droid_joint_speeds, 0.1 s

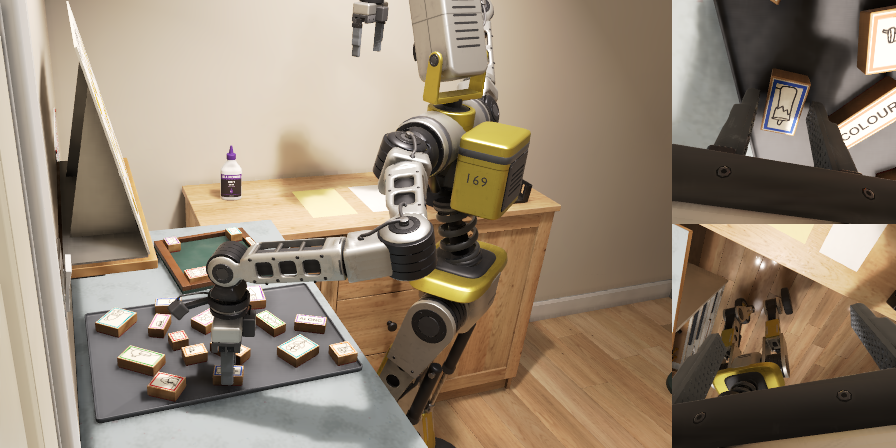R joints -24 140 53 85 -45 107 -144, 386 -254 451, 0 0 -100, 0 -100 0, 110. L joints 103 123 -115 100 -99 77 14, 167 598 32, 0 0 -100, 56 -83 0, 43. Torso joints 453. Base. Camera -419 1330 756, 43 -80 -42, -86 -50 7

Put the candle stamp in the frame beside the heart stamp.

[0.00, 0.00, 0.00, 0.00, 0.00, 0.00, 0.00, 0.00, 0.00, 0.00, 0.00, 0.00, 0.00, 0.00, 0.00, 0.81, 0.000, 0.000, 0.000, 0.00]
